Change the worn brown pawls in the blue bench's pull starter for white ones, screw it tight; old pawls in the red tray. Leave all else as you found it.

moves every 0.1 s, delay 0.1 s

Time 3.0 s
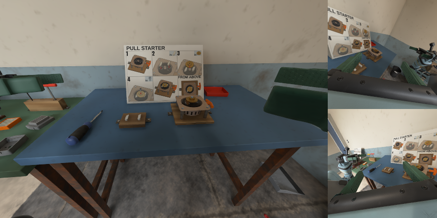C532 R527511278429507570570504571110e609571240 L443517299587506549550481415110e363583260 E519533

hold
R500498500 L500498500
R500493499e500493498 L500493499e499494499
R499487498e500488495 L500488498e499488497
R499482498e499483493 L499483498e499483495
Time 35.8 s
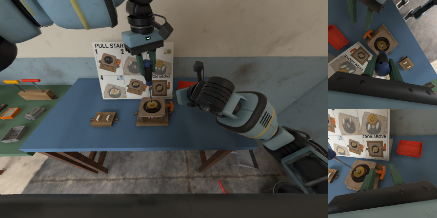C549 R512580340471562573593500537039e592584279 L480555338500600500415500447033e421512291 E500550

L498500500500557500500
L498499500501557500500
L499500501500557500500e498506501
L499500501500557500500
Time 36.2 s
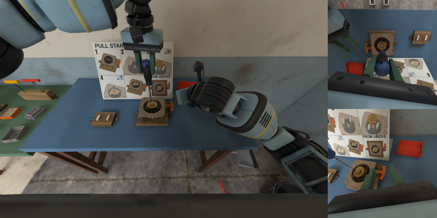C549 R512581340471562573593500537039e592584279 L479555338500600500404500530033e419515292 E500550

L500500501500557500500
L499501501501557500500e500505502
L499500501501557500500
L499499501500556500500
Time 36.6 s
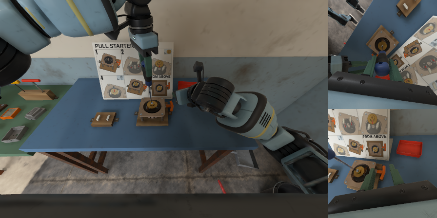C549 R513581340471562573593500537039e592584279 L479555338500600500459500591033e419517293 E500550

L500499502500557500500e502502501
L501500502500557500500
L501500501501557500500
L501501501501557500500
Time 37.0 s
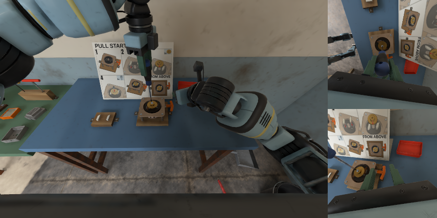C549 R512581340471562573593500537039e592584279 L479555339500600500542500591033e420519294 E500550

L501499501501557500500e502501501
L502500500500556500500
L502500500500553500500
L501503500500537500500
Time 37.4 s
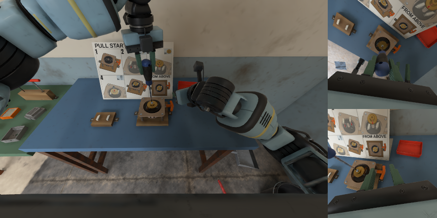C549 R513581340471562573593500537039e592584279 L479555339500600500596500530033e421521294 E500550

L500505500500516500500
L500504500500490500500e498498499
L499503500500469500500
L499501500500455500500
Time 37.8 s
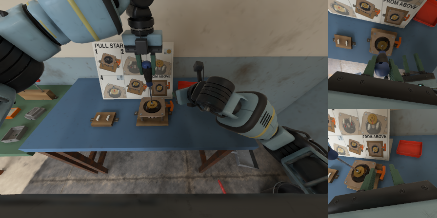C549 R512580340471562573593500537039e592584279 L479557339500600500600500504033e421522295 E500550

L498501500500447500500
L498500499500444500500e497494498
L498500499500443500500
L499500499499442501500
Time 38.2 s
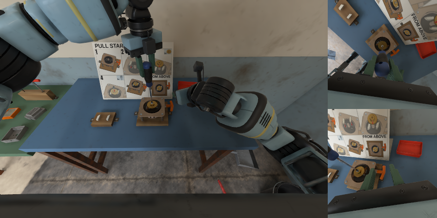C549 R512581340471562573593500537039e592584279 L479557339501600500571499570033e419521294 E500550

L499500499499443501500e501494499
L499500498499443501500
L499500498499443501500
L500500498499443501500e501493498
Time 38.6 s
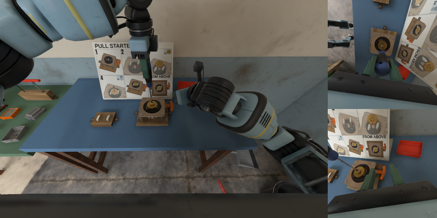C549 R512581340471562573593500537039e592584279 L479557339501600500494500600033e418519294 E500550

L500500498499442501500
L500500498499442501500
L500500499498442501500e503493498
L500500499498443501500
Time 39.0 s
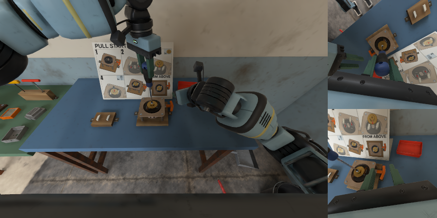C549 R512581340471562573593500537039e592584279 L479557338501600501421500561033e418517293 E500550

L501500499498443501500
L501500499498443501500e504493498
L501500499498443501500
L501500499498443501500
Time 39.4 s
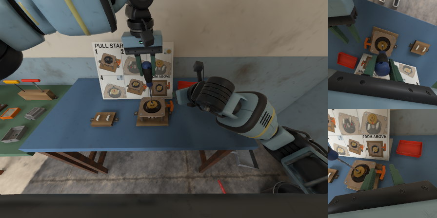C549 R513581340471562573593500537039e592584279 L480557338501600501402501481033e419514292 E500550

L501500499498443501500e505493498
L501500500498442500500
L501500500498444500500e504492497
L500500500498449500500
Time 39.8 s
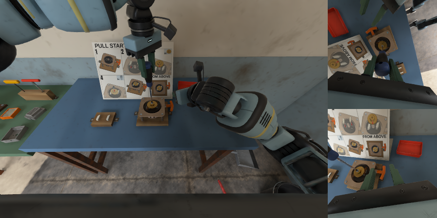C549 R512581340471562573593500537039e592584279 L480557339500600501450501413033e420511291 E500550

L500500500499456500500
L500500500499468500500e503494498
L500500500499481500500
L501500500499491500500
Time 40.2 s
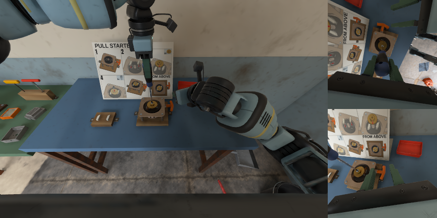C549 R512581340471562573593500537039e592584279 L480557339500600501512501401033e421508290 E500550

hold
L500500499
L500500499
hold
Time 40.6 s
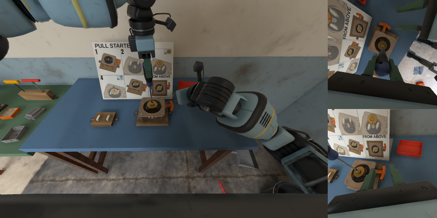C549 R512581340471562573593500537039e592584279 L480557339500600501520501402033e421508290 E500550

L500498499
L500496499499502500500
L500494499499513500500
L501495499500527500500
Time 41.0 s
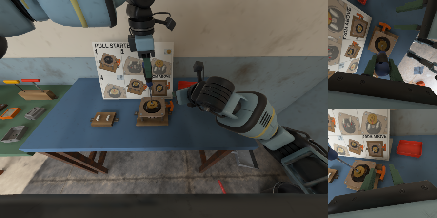C549 R512581340471562573593500537039e592584279 L480556339500600500519500402033e421508290 E500550

L500498499500542500500
L499500499500551500500e498505502
L499500499500556500500
L499499499501557500500
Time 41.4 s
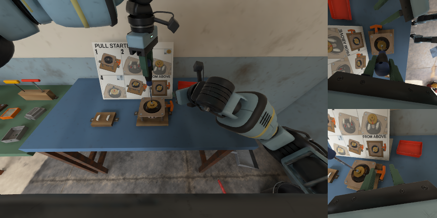C549 R512581340471562573593500537039e592584279 L480555338500600500463500407033e421510291 E500550

L499500499500557500500e498507502
L499500499500557500500
L499500499500557500500
L498499500501557500500e497505501
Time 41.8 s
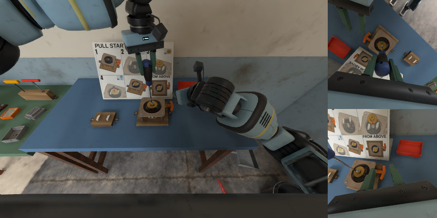C549 R513581340471562573593500537039e592584279 L480555338500600500406500467033e420513292 E500550

L498500500500557500500
L498500501500557500500
L499500501500557500500e500506502
L499500501501557500500
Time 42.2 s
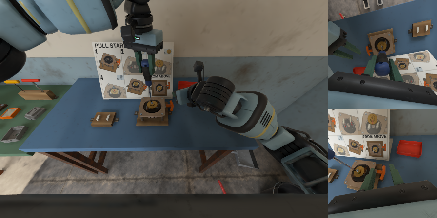C549 R513580340471562573593500537039e592584279 L479555338500600500413500549033e419516293 E500550

L500500501501557500500e500503501
L500500501501558500500
L500499502501557500500
L500500502500557500500e502503501
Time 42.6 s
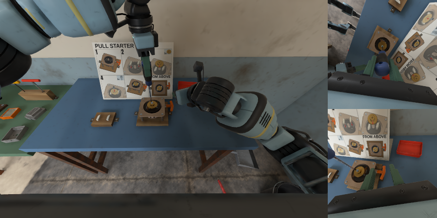C549 R512581340471562573593500537039e592584279 L479555339500600500479500598033e419518294 E500550

L500500502500558500500
L501499501501557500500
L501500501501557500500e501504501
L501500501501557500500
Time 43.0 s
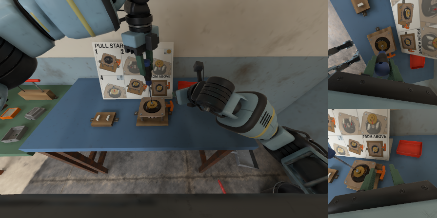C549 R513581340471562573593500537039e592584279 L479555339500600500560500580033e420520294 E500550

L501500500501557500500
L502500500500552500500e501502500
L502502500500536500500
L501504500500516500500
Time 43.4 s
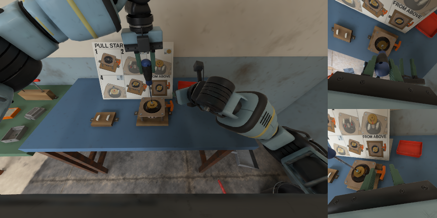C549 R512580340471562573593500537039e592584279 L479555339500600500599500510033e421522295 E500550

L500505500500491500500
L499503500500469500500
L498502500500454500500e499497500
L498501499500447500500
